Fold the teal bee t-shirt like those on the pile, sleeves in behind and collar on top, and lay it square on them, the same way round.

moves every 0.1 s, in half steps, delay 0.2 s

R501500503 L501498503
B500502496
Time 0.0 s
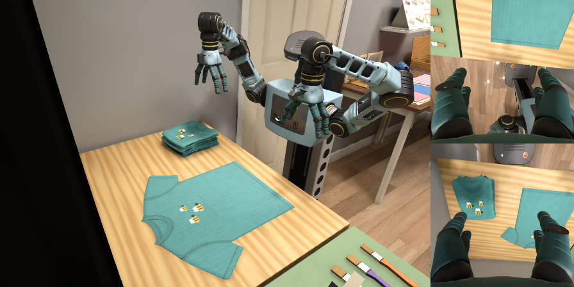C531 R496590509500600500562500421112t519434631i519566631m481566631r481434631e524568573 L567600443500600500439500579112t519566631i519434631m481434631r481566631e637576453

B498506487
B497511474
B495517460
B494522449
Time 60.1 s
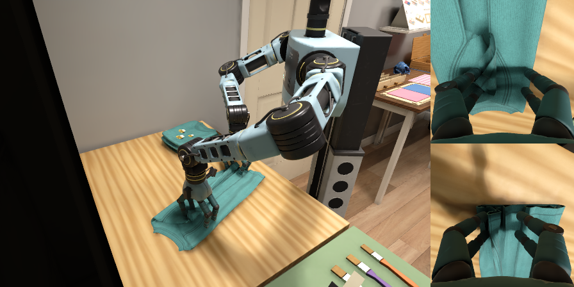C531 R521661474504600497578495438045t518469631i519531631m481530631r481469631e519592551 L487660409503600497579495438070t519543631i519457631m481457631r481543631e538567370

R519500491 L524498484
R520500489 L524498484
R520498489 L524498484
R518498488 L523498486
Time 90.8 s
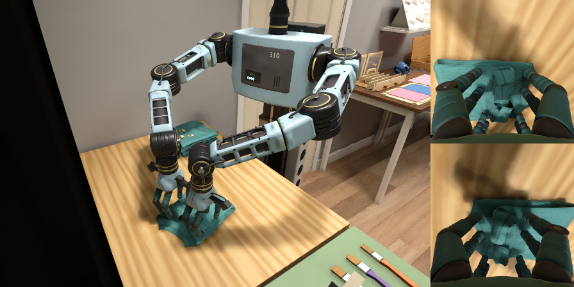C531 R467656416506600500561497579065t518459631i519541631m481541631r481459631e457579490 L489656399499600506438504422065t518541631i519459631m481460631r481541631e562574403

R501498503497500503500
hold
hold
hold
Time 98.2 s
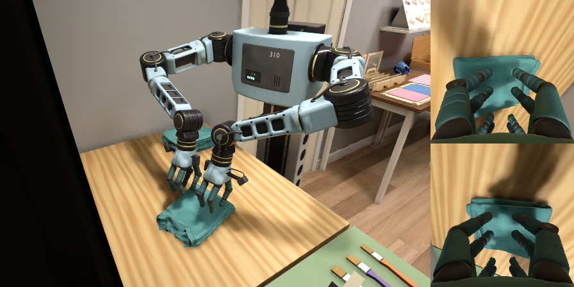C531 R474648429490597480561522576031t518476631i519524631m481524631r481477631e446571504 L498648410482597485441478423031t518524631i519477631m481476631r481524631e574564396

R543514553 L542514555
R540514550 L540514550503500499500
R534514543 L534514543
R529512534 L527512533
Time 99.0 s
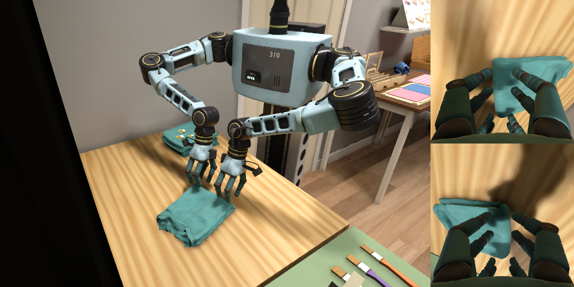C531 R486652444490598480561522576031t518476631i519524631m481524631r481476631e444574508 L510652425483598486441479422032t518524631i519476631m481476631r481524631e577565395

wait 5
R500500500
hold
hold
hold
R502500501 L502500501
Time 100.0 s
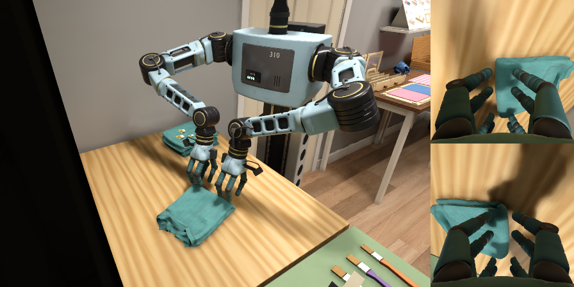C531 R487653444490598481562521576031t518476631i519524631m481524631r481476631e444574509 L510653426483598486440479422032t518524631i519476631m481476631r481524631e576565395

R502502501 L500504500
R500506500 L501508498
R500510500 L501510498
R500512500 L501512498
R500512500500498500500 L500512500
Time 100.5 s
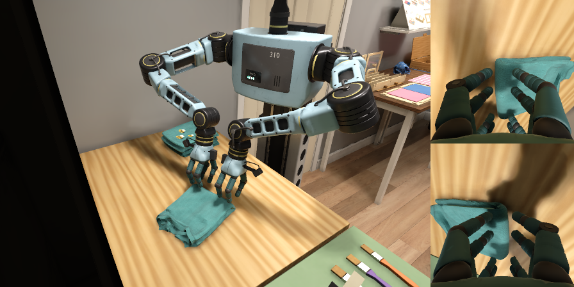C531 R487654444490598481562521576031t518476631i519524631m481524631r481476631e444575508 L510654426484598486440479423032t518524631i519476631m481476631r481524631e576566395

R500512500 L500512500
R501512498 L500512500
R501512498 L501512498
R499512497 L501512498
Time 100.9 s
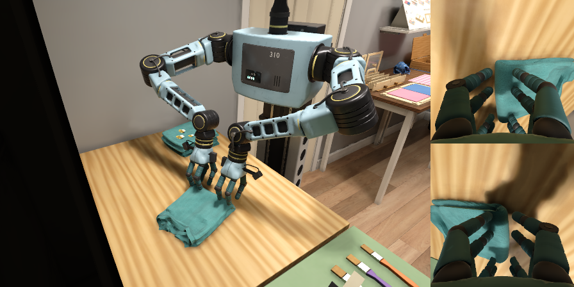C531 R486656444491598481561521576031t518476631i519524631m481524631r481476631e444576508 L510656425484598486440479422032t518524631i519476631m481476631r481524631e576567395

R498514499 L501512498
R498514499 L501514498
R498512499 L499514497
R500512500 L498512499
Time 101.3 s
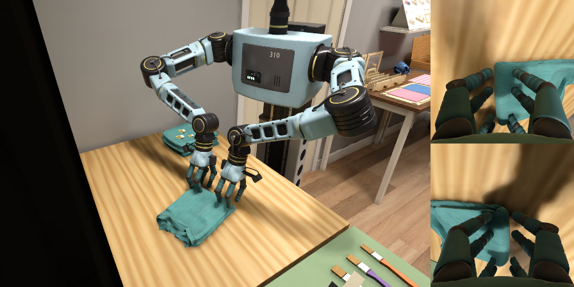C531 R486659443491598481561521576031t518476631i519524631m481524631r481476631e445577508 L510659425484598486440479422032t518524631i519476631m481476631r481524631e575569396

R500512500502500501500 L500512500
R500512500 L500512500
R501510498 L501510498
R501506498 L500506500
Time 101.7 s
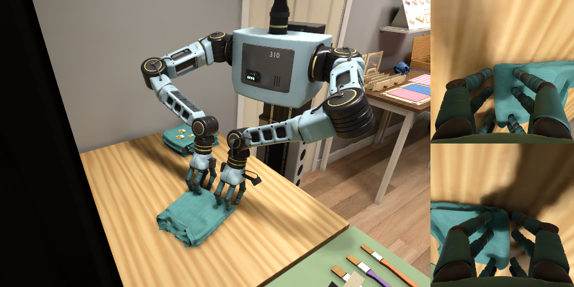C531 R486661443490598481561521577031t518476631i519524631m481524631r481476631e445578507 L510661424484598486440479422031t518524631i519476631m481476631r481524631e575570396

hold
Rt500499500
Rr500499501 L502500501
hold
hold
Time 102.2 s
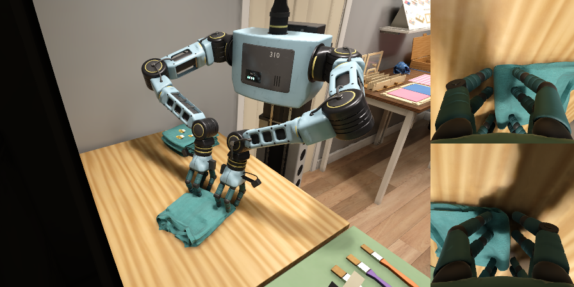C531 R486662442490598482561520577031t518476631i519524631m481524631r481476631e446579507 L509662424483598486440479423031t518524631i519476631m481476631r481524631e575570396

Rt501500500
R501502503 L500500500
L500502500
R500504500
R500502500 L502502501
L502502501
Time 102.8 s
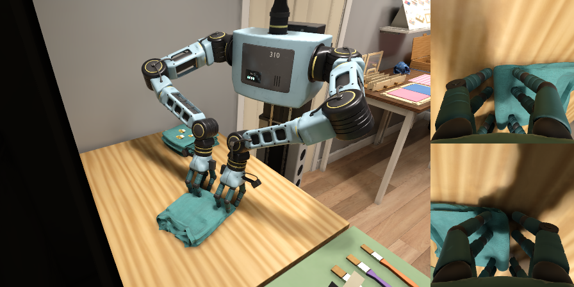C531 R486662442490598482561520577032t519476631i519524631m481524631r481476631e446579507 L509662424483598486440479422031t518524631i519476631m481476631r481524631e575571396

Rt499500500
R500502500 L499502502
hold
Rr500500499
hold
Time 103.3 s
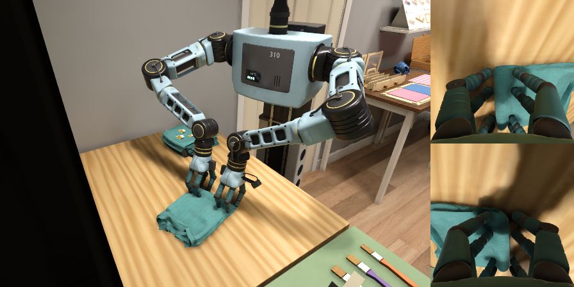C531 R486663442490598482561521577031t518476631i519524631m481524631r481476631e446579507 L509663424484598486440479423031t518524631i519477631m481476631r481524631e575571396

Li500498501
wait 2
R501502503r500500501 Lt501500499
L500502500
hold
R500504500 L500504500i500497501
Ri500501501
Lt499500501
Ri500502501
Rt501501500
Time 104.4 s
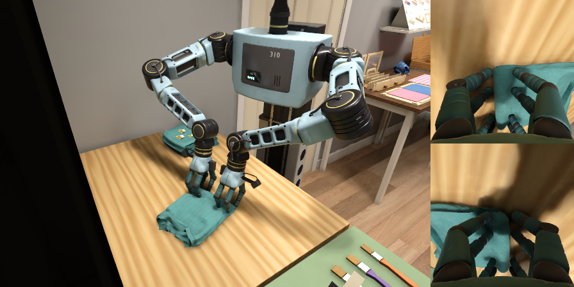C531 R486663442490598482561521577031t518476631i519523631m481524631r481476631e446580507 L509663424484598486440479423031t519524630i519477631m481476631r481524631e574571396

hold
Li500496501
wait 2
Ri500503501
Rt499500500 Li500496501
Rt499505500i500496501m500495500r500505500 Lt500495500i500503501m500505500r500495500
Ri500496500 Li500504500
Rt500505500r500505500 Lt500495500
Rt500505500i500495500m500495500r500506500 Lt500494500i500505500m500505500r500495500
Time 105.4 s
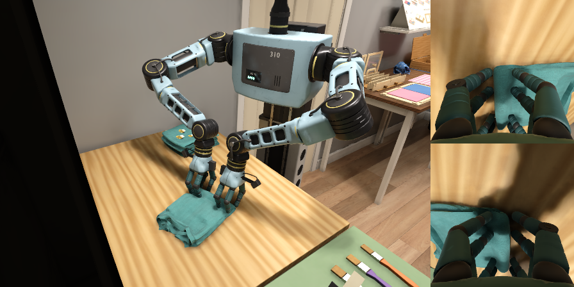C531 R486663442490598482561520577028t518478631i519523631m481522631r481478631e446580506 L509663424484598486440479423029t518522631i519477631m481478631r481522631e574571396

R501502503t500505500i500495500m500495500 Lt500494500i500504500m500505500r500495500
R501502503t500505500m500495500r500506500 L502502501t500494500i500504500m500505500r500495500
Rt500506500i500495500m500495500r500507500 Lt500494500i500504501m500505500r500495500
R501504503t500506499i500495500m500495500r500507499 L502502501t500494500i500504501m500505500r500495500
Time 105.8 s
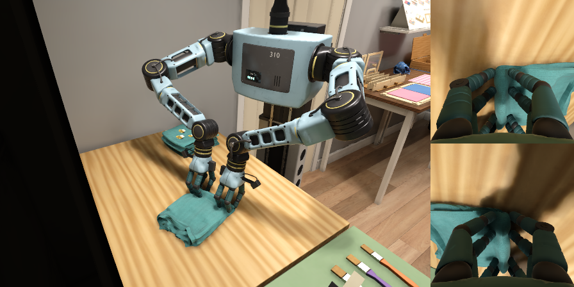C531 R486663442490598481561521577018t518483631i519517631m481518631r481481632e446580507 L509663424484598486440479422018t518516632i519482631m481483631r481518631e574571396

Rt500506499i500495500m500495500r500508499 L502504501t500494499i500505500m500505500r500494500
Rt500507499i500495500m500494500r500503499 Lt500493500i500506500m500506500r500494500
Rt500502500i500494500m500494500 Lt500493499i500506499m500506499r500493499
Ri500494500m500494500 Lt500493499i500506499m500506499r500492499
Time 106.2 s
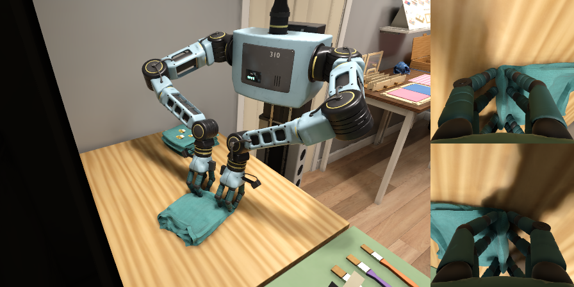C531 R486663442490598481561521576011t518487632i519514631m481514631r481483632e446580507 L509663424483598486440479423009t518511632i519485632m481486632r481515632e575571396

Rt500500499i500493499m500494499 Lt500498499i500506500m500507500r500492499
Ri500492499m500493499 Li500506500r500497499
Ri500492499m500493499 L502504501i500507499m500504499
Ri500492499r500503499 Li500508499m500501499
Ri500497498m500493499 Lt500497499i500504498m500504498r500495498
Ri500495498m500496499r500505499 Lt500488495i500517492m500518492r500481492
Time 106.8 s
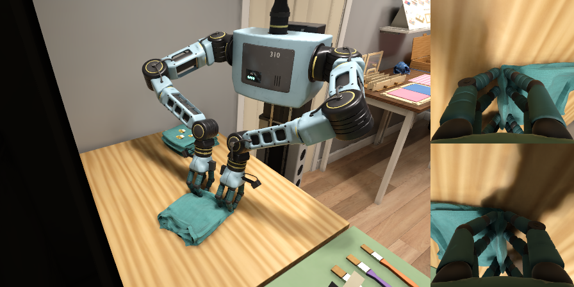C531 R486663442490598481561521576007t518485632i519509633m481507632r481482632e446580507 L509663424483598486440479423004t518510632i519490632m481490632r481514633e575571396

Rt500512495i500481490m500483491r500519493 Lt500479488i500529481m500531482r500469482
Rt500521490i500469481m500471481r500532484 Lt500473483i500538472m500538473r500461473
Rt500526486i500462472m500464473r500539476 Li500537473r500462474
Rt500526486
Rm500466474
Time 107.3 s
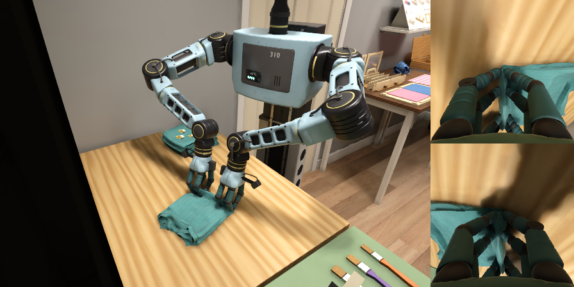C531 R486663442490598481561521577004t518486631i519506632m481504631r481483631e446580507 L509663424483598486440479423001t518509631i519491632m481492631r481511632e575571396

R501504503500500500500
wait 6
L502506501
hold
R499506502 L502504501
hold
hold
R501504503
hold
hold
hold
R500502500 L500502500501500498500
R500500500503500499500 L498500499502498496500
R498494499 L499494497
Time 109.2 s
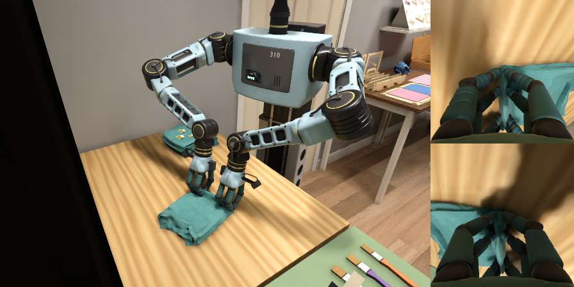C531 R486663442490598481561521577003t518486631i519505631m481504631r481484631e446580507 L509663424483598486440479423001t518508631i519491632m481492631r481511632e575571396

R497490497503500497500 L497490497502500496500
R495484496 L498484495
R496480494503500497500i500465473 L496480494503500497500
R496474494503500497500 L496474494503500497500
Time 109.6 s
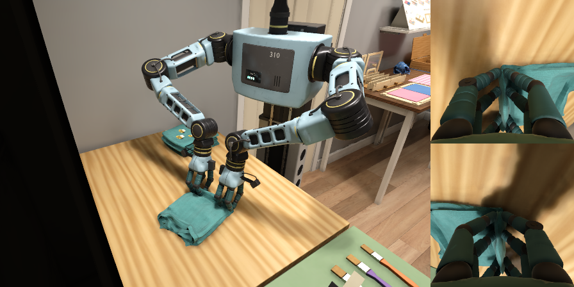C531 R485661441491598483561519577003t518486631i519505631m481504631r481484631e446579507 L509661423485598487440481422001t518508631i519491632m481493631r481511632e574570396

R494470493504500495500 L494470493506500496500
R493466491506500496500 L492466492506500496500
R491462490506500496500 L491462490506500496500
R491458490506500496500 L490458487507500494500
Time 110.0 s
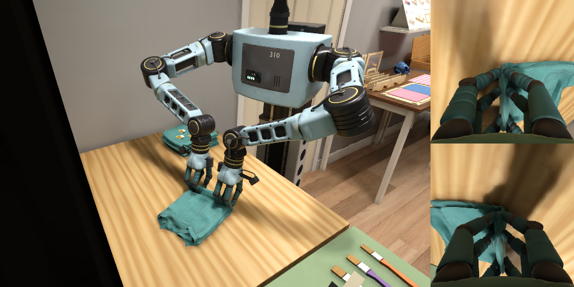C531 R484657440494599485561516577003t518486631i519505631m481504631r481484631e445577507 L508657422487599490440484422001t518508631i519491632m481493631r481511632e575568396

R490456487507500494500 L490456487507500494500
R490456487507500494500 L490456487507500494500
R490456487507500494500 L490456487507500494500
R490456487507500494500 L490456487507500494500
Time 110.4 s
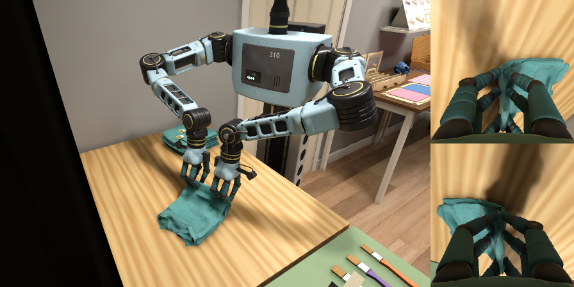C531 R482650438496599489562511578003t518486631i519505631m481504631r481484631e445574506 L506650420490599494439489421001t518508631i519491632m481493631r481511632e576565395

R490454487507500494500 L490456487507500494500
R492456488507500494500 L491456490507502494500
R491454490506500496500 L491454490506502496500
R494454493506500496500 L494452493506500496500
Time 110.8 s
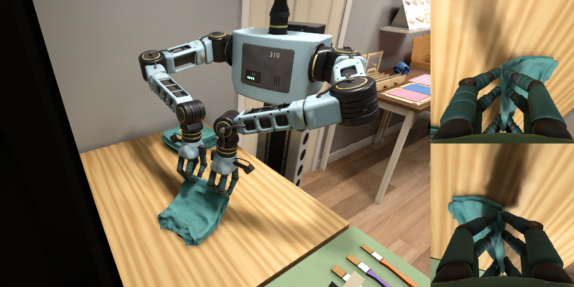C531 R481642436500600493562505578003t518486631i519505631m481504631r481484631e445571505 L504642417494600498439495421001t518508631i519491632m481493631r481511632e576562395

R495452496507500494500e502492494 L495452496507500494500e495478502
R499452497507500494500e501478492 L498452499507500494500
R500452500507500494500 L497452501507502494500
R499452502507500494500 L502454501507500494500
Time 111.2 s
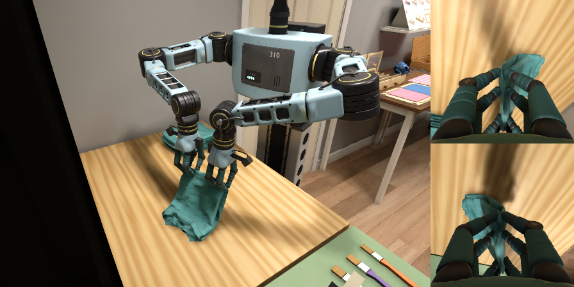C531 R480634434503600497562500578003t518486631i519505631m481504631r481485631e445568504 L503634416497600502439500421001t518508631i519491632m481493631r481511632e576559395

R500452500509500495500 L500452500507500494500
R500452500509498495500 L502452501507500494500e492480503
R502452501507498494500 L502452501507500494500e497478503
R501452503507500494500 L500452500507500494500
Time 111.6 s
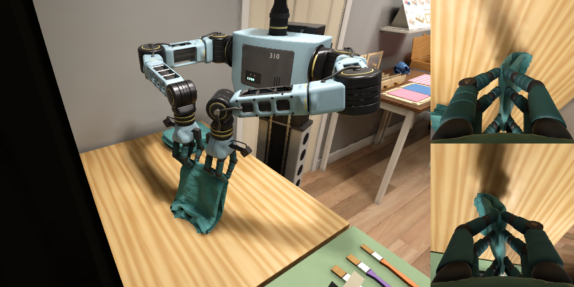C531 R479625434507600502562495578003t518486631i519505631m481504631r481485631e445564503 L503626416500600507439505421001t518508631i519491632m481492631r481511632e576556395

R501452503507500494500 L501454503507500494500
R501452503507500494500 L501452503507502494500t500475485
R503454503507500494500 L503452503507500494500
R506456507506500496500m500466473 L506456507507500494500
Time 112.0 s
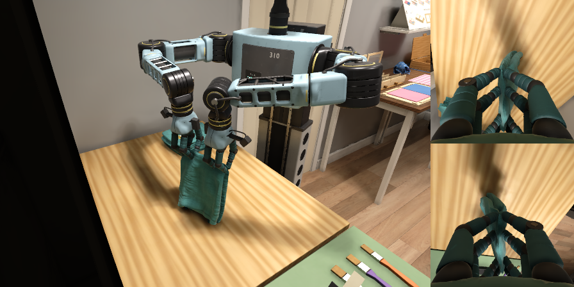C531 R479617434510599506561489578003t518486631i519506631m481504631r481485631e445560502 L503617416504599511439511422001t518508631i519491632m481492631r481511631e576553396

R509458510506500496500 L509458510507500494500
R510462513506500496500r500536478 L510462513506500496500
R510464513506500496500 L510466513506500496500
R508470512506500496500 L510470513
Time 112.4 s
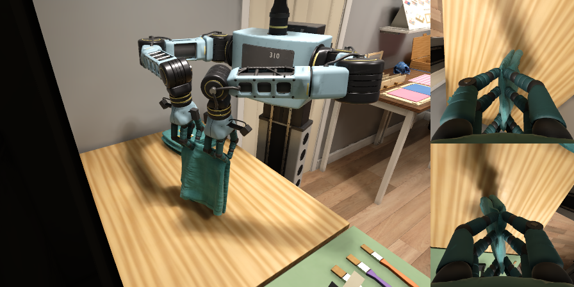C531 R480609435513599510561484578003t518487631i519506631m481505631r481485631e446558502 L504609417507599515439516422001t519508631i519491632m481492632r481511631e575550396

R509476510 L509476510504500495500
R507480509503500497500 L507480509e497488503
R508484508503500497500 L505484509503500497500
R504486506 L504486506
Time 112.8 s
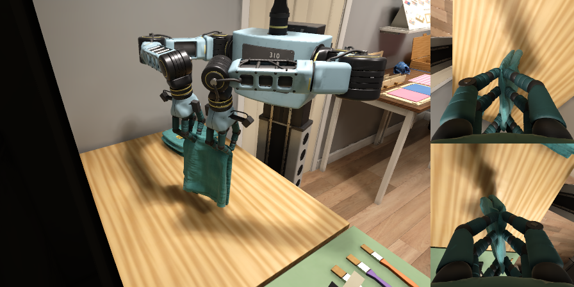C531 R482604437515598513560481577003t518487630i519506631m481505631r481485631e446556501 L505604419509598518439519423001t519508631i519491632m481492632r481511631e576549396

R504490506 L504492506
L503494503
hold
hold
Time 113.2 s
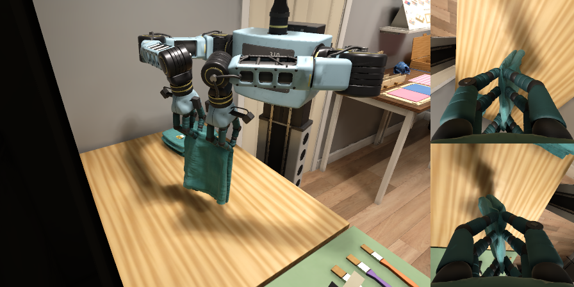C531 R482602438516598514560479577003t518487630i519506632m481505631r481485631e446555502 L506602420510598519440521423001t519508631i519491632m481492632r481511631e576547396

hold
hold
hold
hold
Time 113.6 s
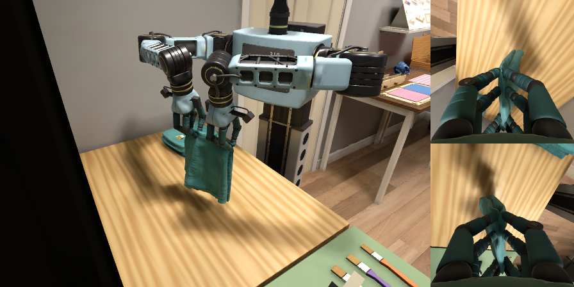C531 R482602438516598514560479577003t518487630i519506632m481505631r481485631e446555502 L506602420510598519440521423001t519508631i519491632m481492632r481511631e576547396

hold
hold
hold
hold
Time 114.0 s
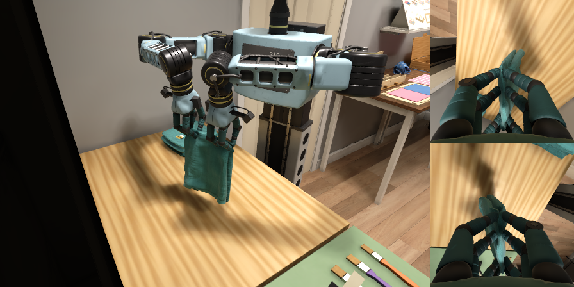C531 R482602438516598514560479577003t518487630i519506632m481505631r481485631e446555502 L506602420510598519440521423001t519508631i519491632m481492632r481511631e576547396

hold
B500500499
B500502494
B499504484
B499506474
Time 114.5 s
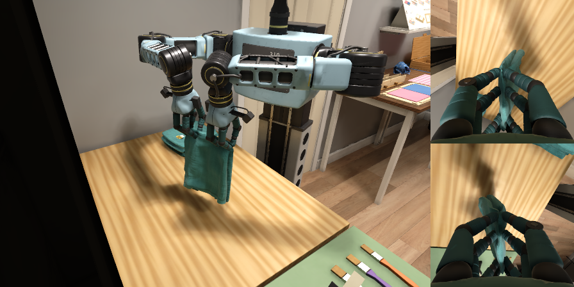C531 R482602438516598514560479577003t518487630i519506632m481505631r481485631e446555502 L505602420510598519439521423001t519508631i519491632m481492632r481511631e576547396

B499508464
B498511455
L502500501 B498513447
B498515440
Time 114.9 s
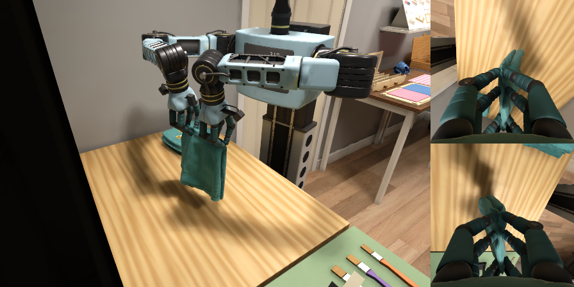C531 R479602444517598512567479572003t518487630i519506632m481505631r481485631e448555509 L500602424511598518433521429001t519508631i519491632m481492632r481511631e570547394

B498516434
B497517428
B497518424
L501498503500502500500 B498519421
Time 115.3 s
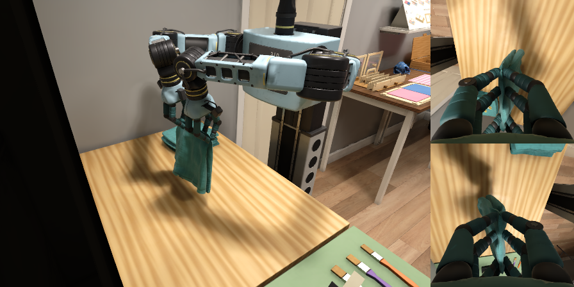C531 R473602457519598509579479558003t518487630i519506631m481505631r481485631e454555525 L490602433514598515421521442001t519508631i519491632m481492632r481511631e554547391

B498520420
B498520419
B497520420
L504498500500500500500 B498519422
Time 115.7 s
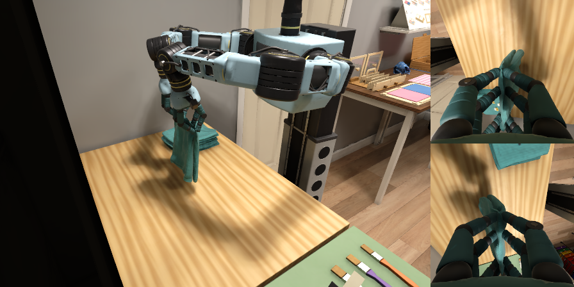C531 R469602474521598504590479538003t518487630i519506631m481505631r481485631e467555545 L480602447518598511409521463001t519508631i519491632m481492632r481511631e533547392

R504498502500500500500 B498518425
B498517430
B497515436
L502500501 B498513443
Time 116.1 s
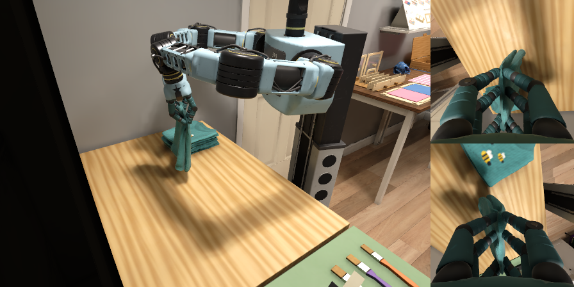C531 R470602492521598499596479516002t517487630i519505631m481505631r481485631e484555562 L474602463520598507403521485001t519508631i519491632m481493631r481511631e512547397

B498512450
R502500501 B499510459
B499508468
B499506478
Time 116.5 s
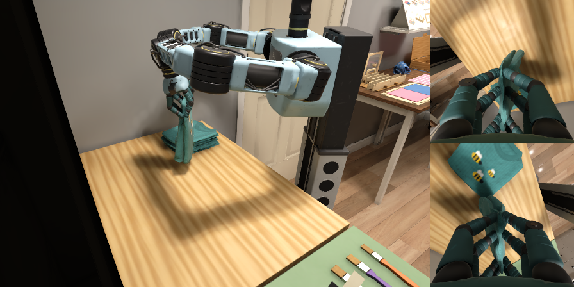C531 R473602504521598496598479500002t517487630i519505631m481505631r481485631e499555571 L472602475521598503402521501001t519508631i519491632m481493631r481511631e498547404

B499503487
hold
hold
hold
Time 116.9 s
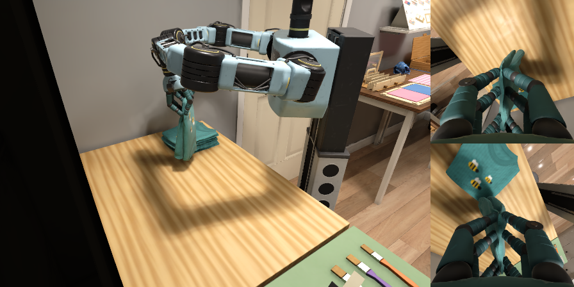C531 R474602508521598495598479494002t517487630i519505631m481505631r481485631e506555574 L472602479521598502403521507001t519508631i519491632m481493631r481511631e492547408

hold
hold
hold
hold
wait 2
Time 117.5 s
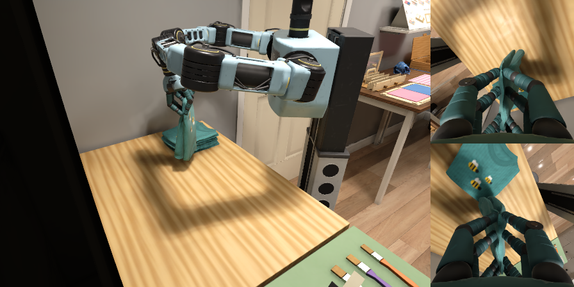C531 R474602508521598495598479494002t517487630i519505631m481505631r481485631e506555574 L472602479521598502402521507001t519508631i519491632m481493631r481511631e492547408

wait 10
R503498503500500500500 L503498503
R503496508500498500500 L506496507502498501500
R503494514500496500500 L510494513503496499500
R503492519501494498500 L512492518501494498500
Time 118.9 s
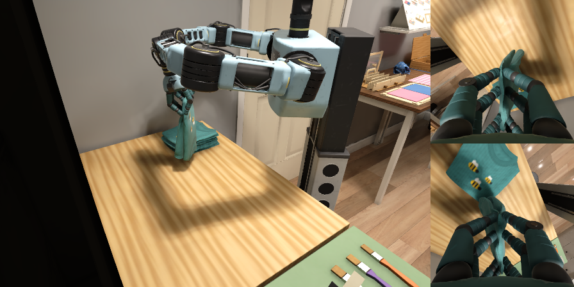C531 R474602509521598495598479495002t517487630i519505631m481505631r481485631e506555574 L472602479521598502402521507001t519508631i519491632m481493631r481511631e492547408

R504490526499490497500 L514490523501492498500
R505490530499488497500 L517488531499490497500
R506488537500486496500 L521486537500486496500
R505486544502484496500 L522486544500484496500
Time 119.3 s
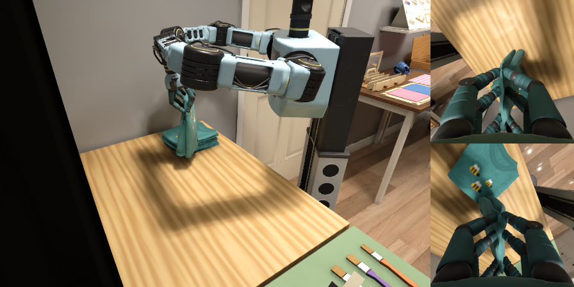C531 R474601513522597495597478501002t517487630i519505631m481505631r481485631e507554577 L474601483522597504403522502001t519508631i519491632m481493631r481511631e492547410

R507486551502482494500 L525486550502482496500
R507486555501480494500e516488524 L528486557502480494500e494492539
R507488560501478494500e518480523 L531488561502478494500e495490543
R506490561501476494500e518478523 L531490565501478494500
